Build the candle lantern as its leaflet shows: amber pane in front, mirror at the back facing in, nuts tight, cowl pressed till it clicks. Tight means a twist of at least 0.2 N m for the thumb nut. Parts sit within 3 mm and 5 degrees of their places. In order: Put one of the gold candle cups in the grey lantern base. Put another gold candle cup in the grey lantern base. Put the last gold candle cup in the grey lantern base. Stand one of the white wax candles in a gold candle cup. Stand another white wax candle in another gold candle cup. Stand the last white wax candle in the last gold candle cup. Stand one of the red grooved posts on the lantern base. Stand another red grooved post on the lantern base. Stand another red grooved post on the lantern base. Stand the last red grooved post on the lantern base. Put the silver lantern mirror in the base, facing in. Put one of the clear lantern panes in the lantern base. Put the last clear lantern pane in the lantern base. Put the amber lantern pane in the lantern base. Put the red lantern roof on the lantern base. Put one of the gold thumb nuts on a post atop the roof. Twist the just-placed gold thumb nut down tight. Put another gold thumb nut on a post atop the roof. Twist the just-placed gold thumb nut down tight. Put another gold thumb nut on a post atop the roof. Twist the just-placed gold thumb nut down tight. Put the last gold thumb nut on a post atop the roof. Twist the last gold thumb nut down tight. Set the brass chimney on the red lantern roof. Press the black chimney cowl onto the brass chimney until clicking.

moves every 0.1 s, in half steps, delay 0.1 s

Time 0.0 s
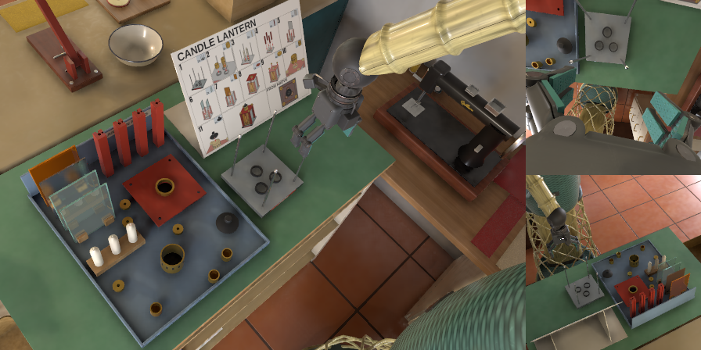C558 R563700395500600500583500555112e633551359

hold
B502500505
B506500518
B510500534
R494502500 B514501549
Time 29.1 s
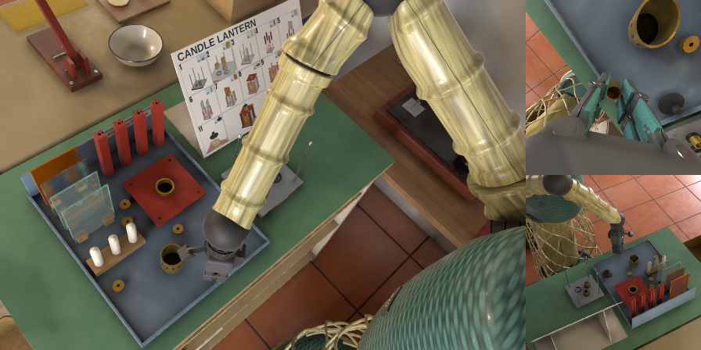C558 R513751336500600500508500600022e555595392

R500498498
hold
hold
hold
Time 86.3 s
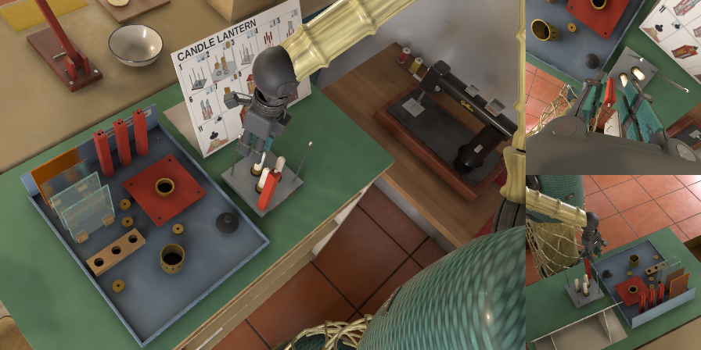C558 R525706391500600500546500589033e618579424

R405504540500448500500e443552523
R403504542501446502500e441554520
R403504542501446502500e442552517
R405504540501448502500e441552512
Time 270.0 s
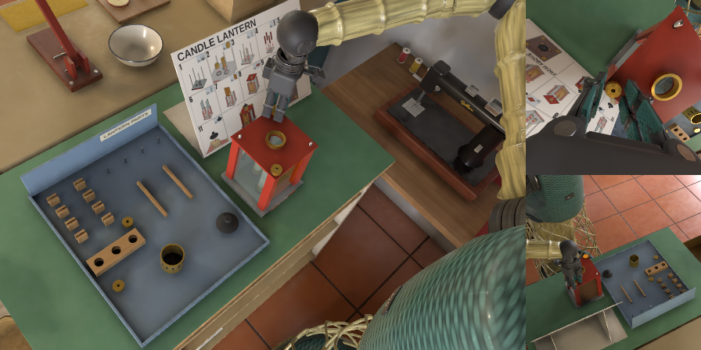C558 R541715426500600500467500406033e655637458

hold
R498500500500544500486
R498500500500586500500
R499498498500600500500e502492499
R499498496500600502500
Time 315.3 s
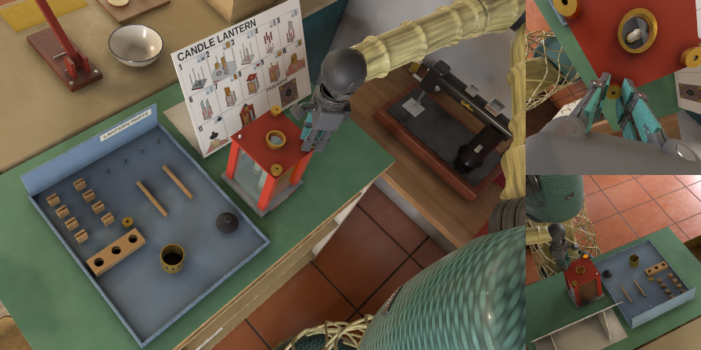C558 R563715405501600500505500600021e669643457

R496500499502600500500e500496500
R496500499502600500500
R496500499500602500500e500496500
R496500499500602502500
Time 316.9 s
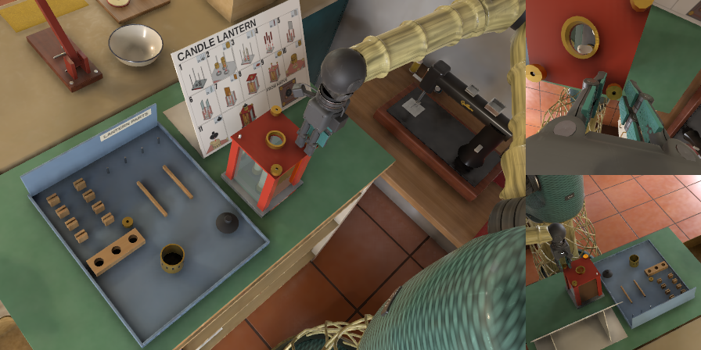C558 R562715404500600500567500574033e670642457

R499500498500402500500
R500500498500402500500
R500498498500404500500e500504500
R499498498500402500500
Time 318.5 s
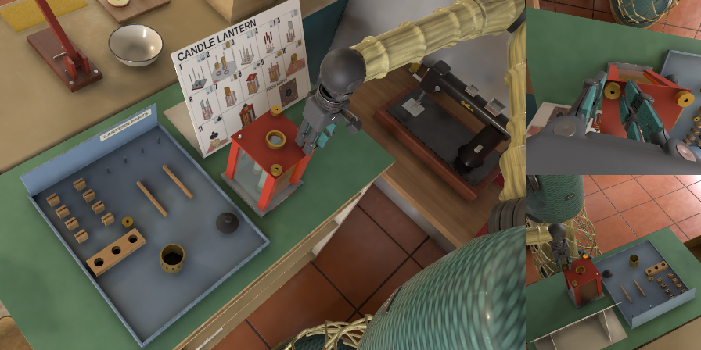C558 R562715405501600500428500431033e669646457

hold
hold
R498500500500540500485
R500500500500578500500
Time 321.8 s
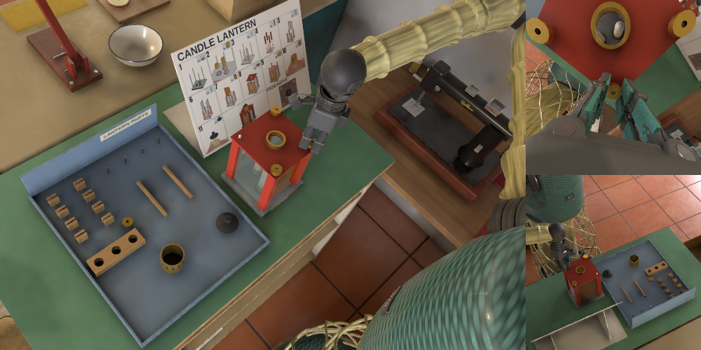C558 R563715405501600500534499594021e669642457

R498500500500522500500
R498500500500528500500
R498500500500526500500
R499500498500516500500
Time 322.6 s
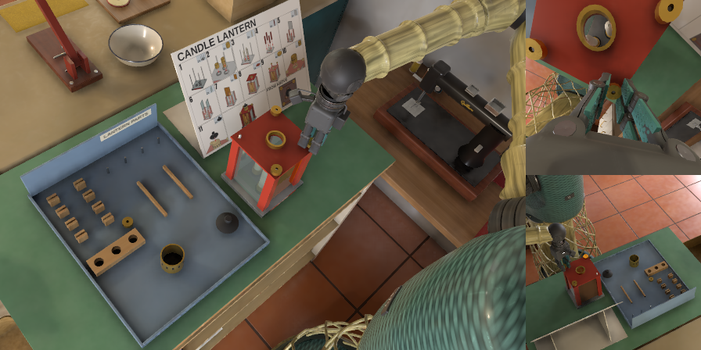C558 R563715405501600500552499585021e669642457

hold
hold
R500500498
R500494498
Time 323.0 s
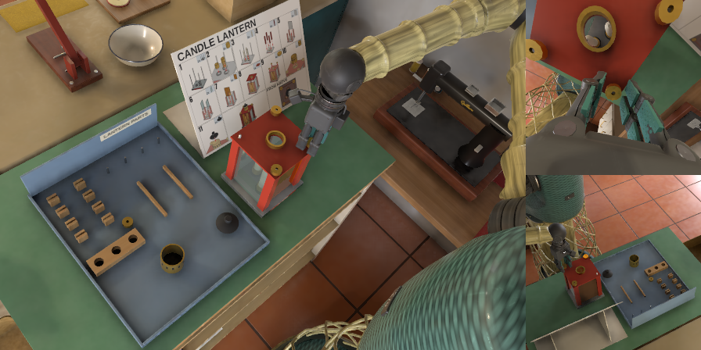C558 R562715405501600500552499585035e669642457

R495472497500498500500
R483452494500492500500
R456450485500476500500
R430462476500460500500
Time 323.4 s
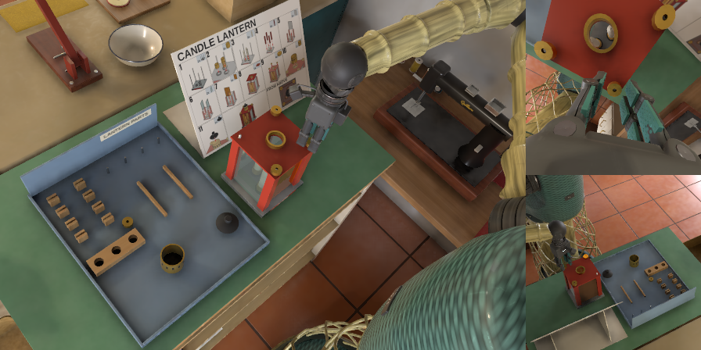C558 R561710404501600500550499587035e668639456

R413488470500452500500e396472503
R407508469500448500500e388488503
R407516469500448500500e388496501
R406516471500448502500
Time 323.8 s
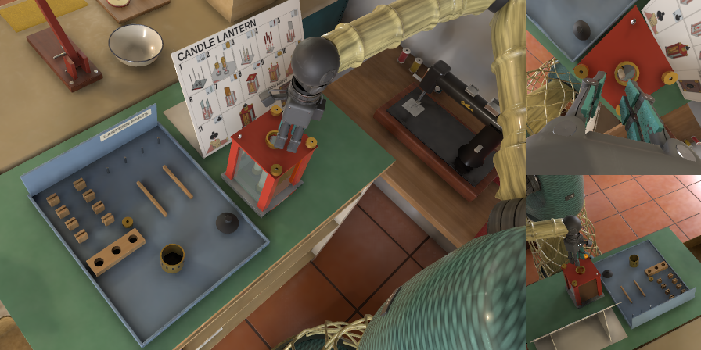C558 R543706398501600500517499599035e646633457

R406516471500448502500
R407516469500448502500e400502488
R407516469500446502500e399510483
R406518471500446502500e402510480
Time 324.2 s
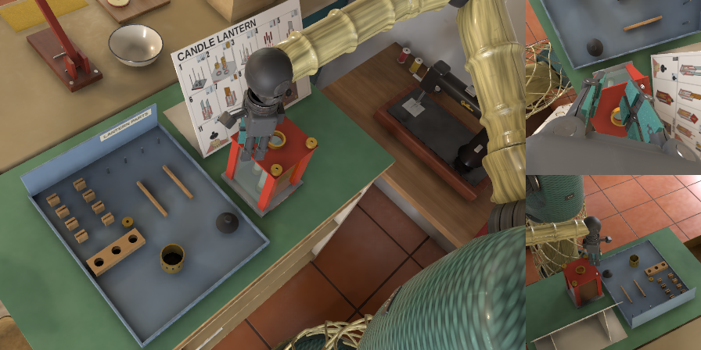C558 R523710391501600500477500597035e623632454

R406518471500448502500e405510476
R409516469500448502500e409516475
R407516469500448502500e410520472
R406518471501448502500e413520468
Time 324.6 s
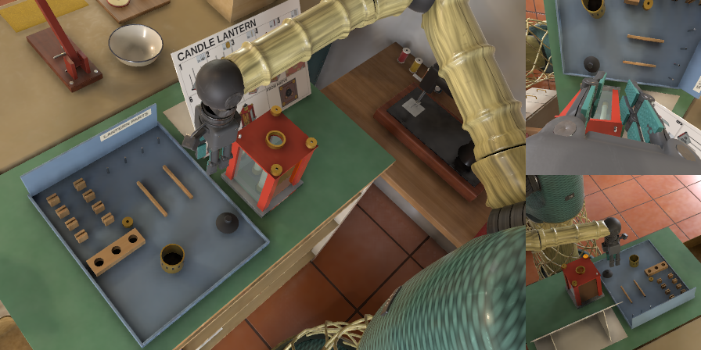C558 R502713384502600500440501580035e601634449

R408518471501448502500e419520468
R408520471500448502497e418522463
R410530472500450502497e423526462
R416542473500452502500e429538464
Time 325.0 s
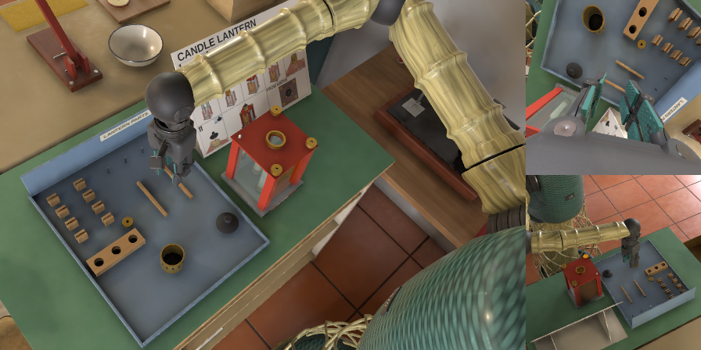C558 R479718376502600500411502546032e577641438

R425556477500456502500e436542466
R434568482501462504500e442546467
R450582486501472504500e455552474
R466588489501480502500e464552479
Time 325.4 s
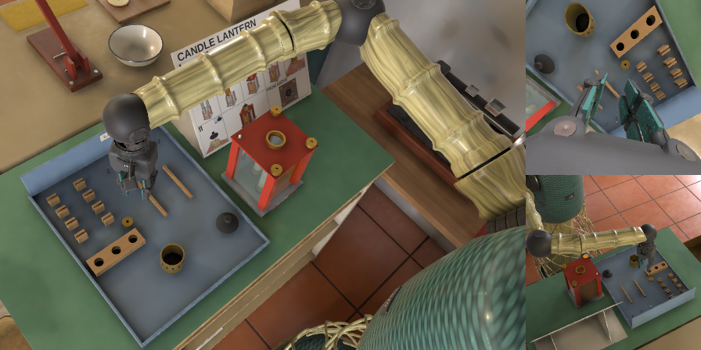C558 R465729372501600500402501518032e566648432

R479586495501488502500e477548486
R490574500500494502500e485544492
R498552501500498502500
R501528502
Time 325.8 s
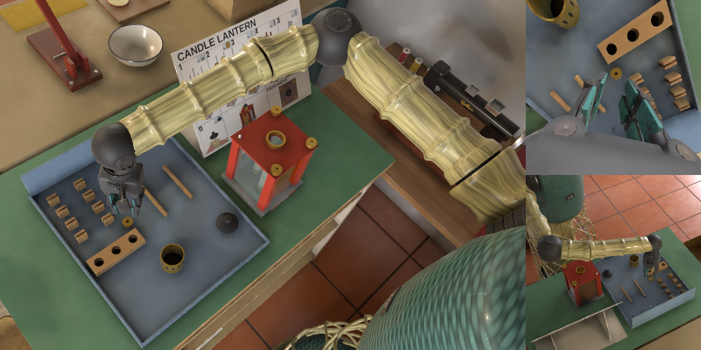C558 R459747370501600500400501508032e560659428

R502512500
R500504500
hold
hold
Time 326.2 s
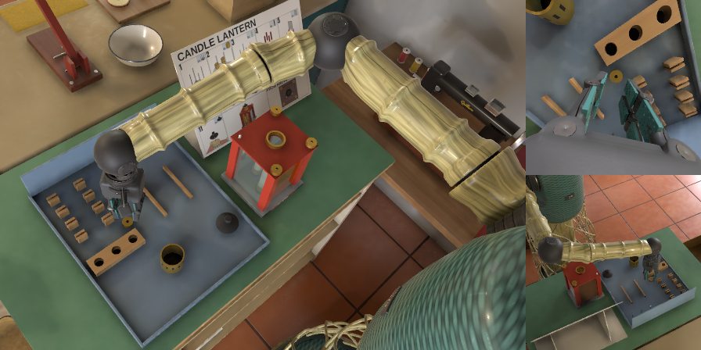C558 R459751370500600500400500508032e560660428

hold
R500518502
R499536504502500500500
R500544502e494524499
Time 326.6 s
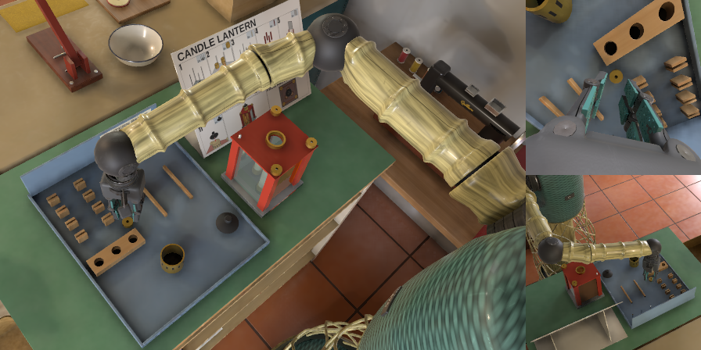C558 R459754370500600500400500508032e559661428

R500538500e498526500
R500526500
R500514500
hold
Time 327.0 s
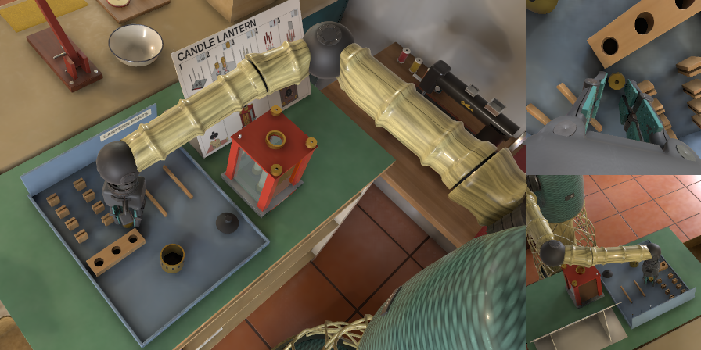C558 R459761371500600500400500508032e558666427

hold
R500500500500500500482
hold
hold
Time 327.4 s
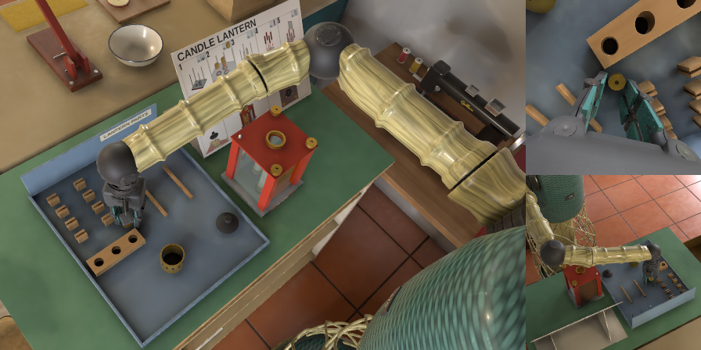C558 R459762370500600500400500508029e558666427

hold
R500496498
R500480498
R500464500
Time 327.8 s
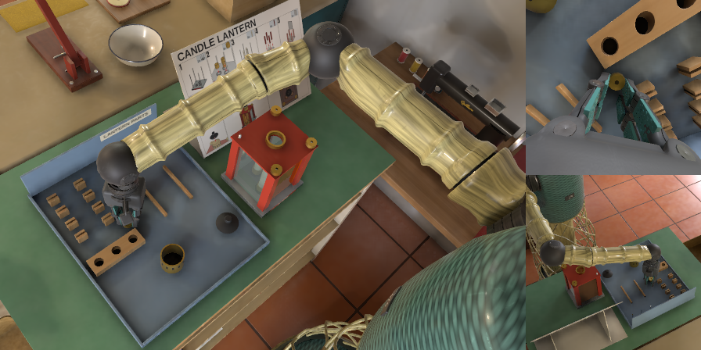C558 R459761370500600500400500508023e558666427

R500458500e509480506
R500464498e503488503
R500480500
hold
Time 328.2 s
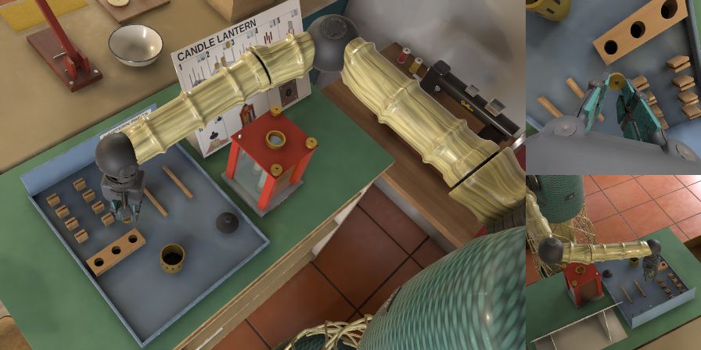C558 R459753370500600501400500508023e559662428

hold
hold
R502472500
R507442504500496500500e514468510
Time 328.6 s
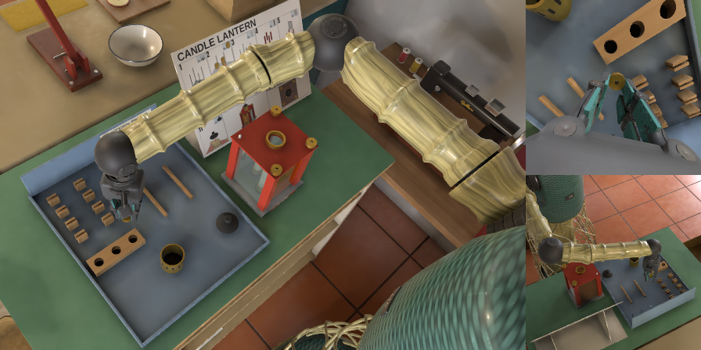C558 R459753370500600500400500508023e559661428

R518422509500486500500e528460519
R533418516500476500500e537458526
R547420528500464500500e550456533
R559430535499454498500e562466540
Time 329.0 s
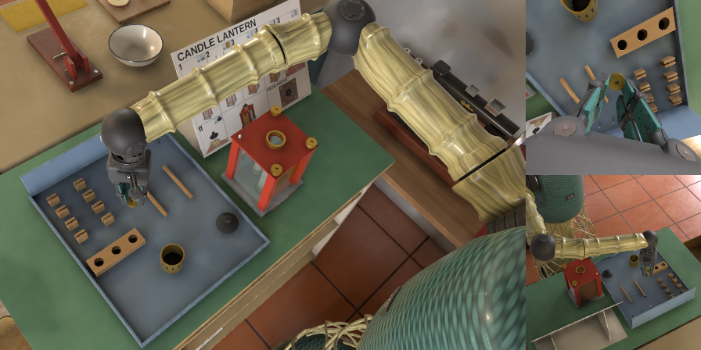C558 R464735374499600501400499494023e565653432

R570442542499448498500e573474545
R573450545500444498500e578476544
R577454546500440498500e582482543
R577454546499440498500e583484539
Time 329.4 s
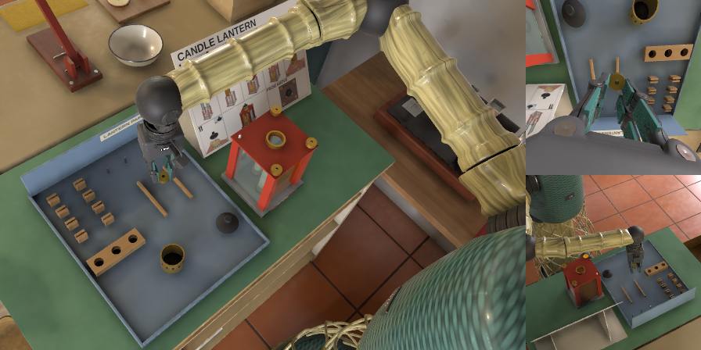C558 R480723383499600500411499455023e581646442

R577456546499440498500e582486535
R578456544500440498500e586488534
R577454546500440498500e585488529
R577456546500442498500e584492525
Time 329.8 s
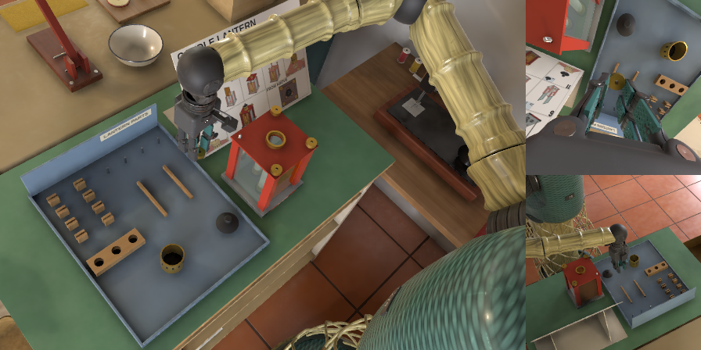C558 R497712394499600500440499420023e600643450

R576456544500442498500e587496524
R574460543499444498500e586496519
R555486534499456498500e565504514
R536512521500472498500e539514510
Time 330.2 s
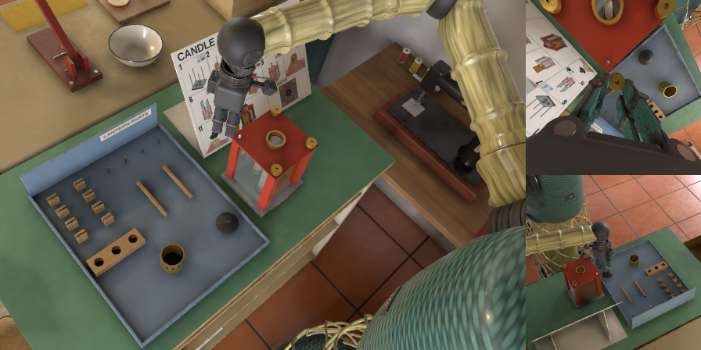C558 R513704403499600499478499402023e619641456

R516520510500486498500
R504516501
R500508498
hold
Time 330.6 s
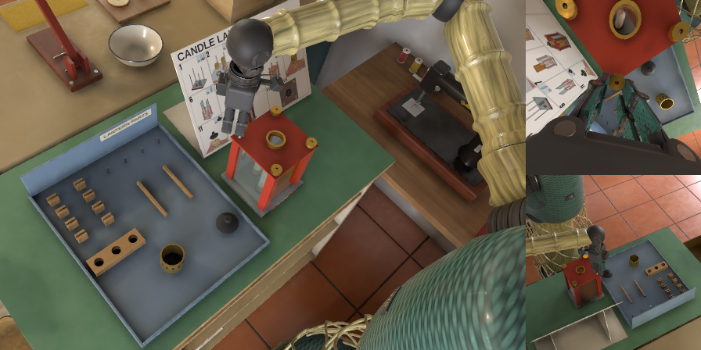C558 R516707405500600499487499401023e625643457

hold
hold
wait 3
R498502500
R498506500
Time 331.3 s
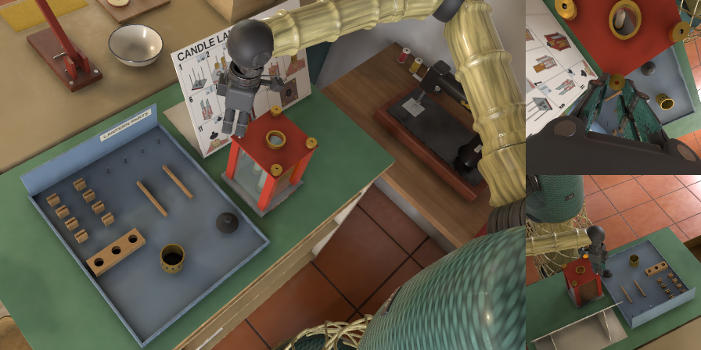C558 R516707406500600499487499401023e625643457

R500510500502500500500
R500510500
R500510498
R500510498
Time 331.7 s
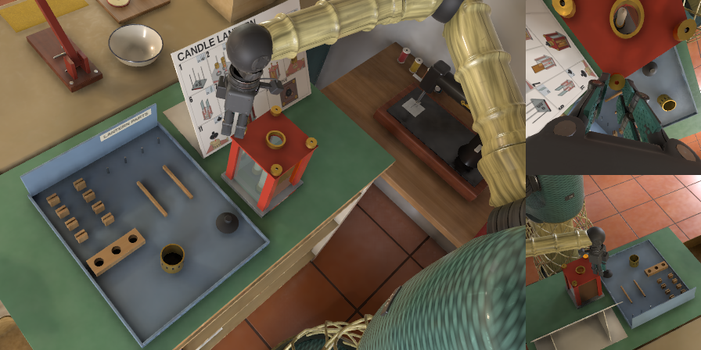C558 R516710406500600500487500401023e624644457

R500510500502500500500
R500510500
R498510500
R498510500
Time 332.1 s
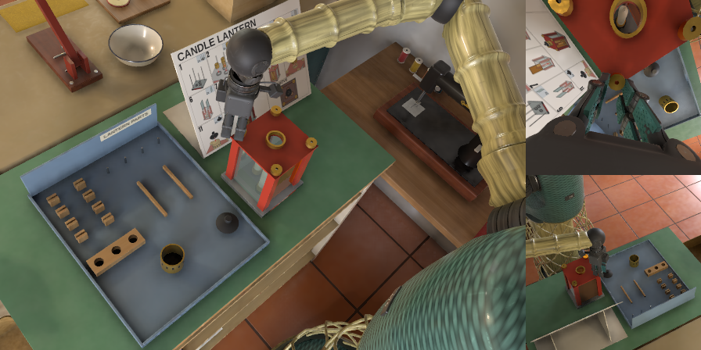C558 R516712406499600501487500401023e624645457

R500510498
R500508498
hold
hold
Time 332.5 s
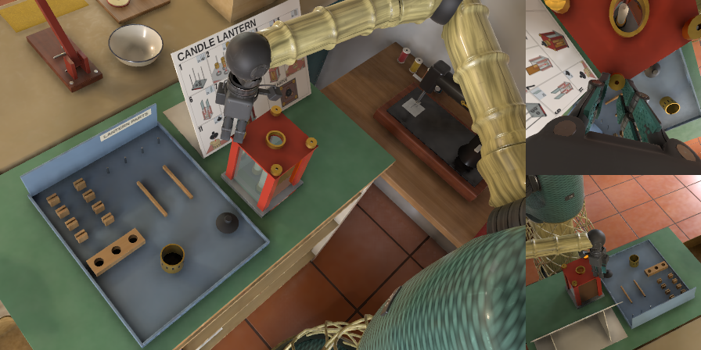C558 R516714406499600500487500401023e624645457

R500500500500500500510
hold
hold
hold
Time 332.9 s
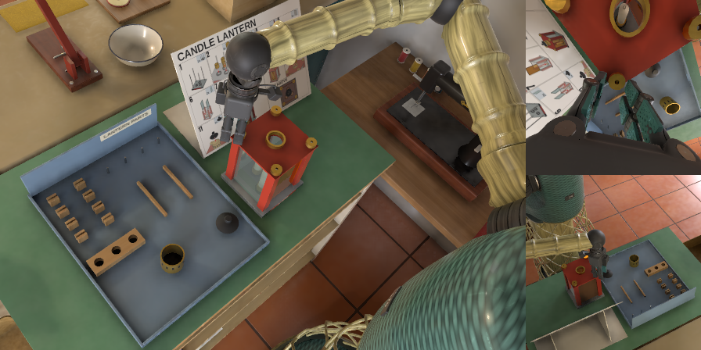C558 R516714406499600500487500401033e624645457

hold
R505498497
R512498495e510506502
R517498496
R519500497500500500485
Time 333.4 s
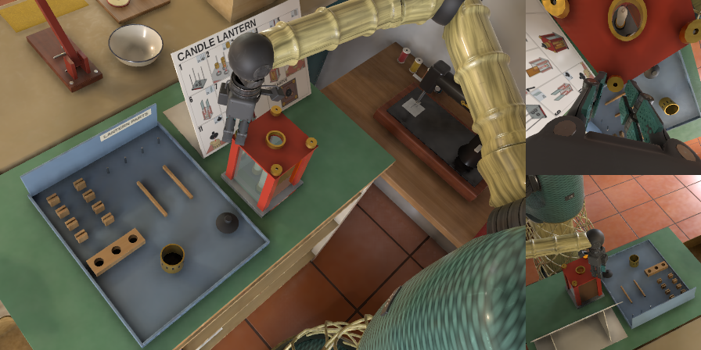C558 R518714405499600500487500401033e626646458

R513500497500530500500
R504500499498574500500e504494499
R500498498498596500500e500500500
R499498498500602500500
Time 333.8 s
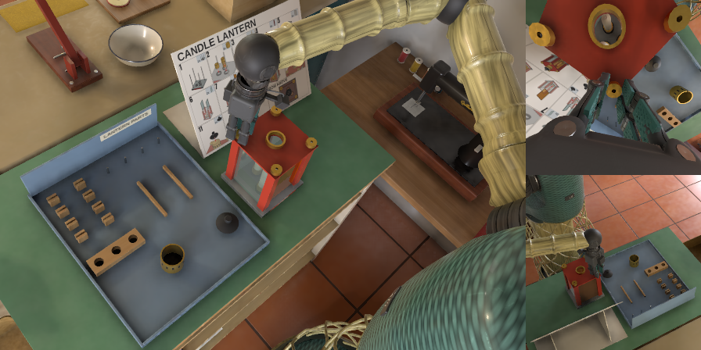C558 R520714405500600500445500417023e628645458

R499498496500604500493e498492500
R499500496498602501504
R499500496498602501500e500492498
R499500496498602501500e499494498
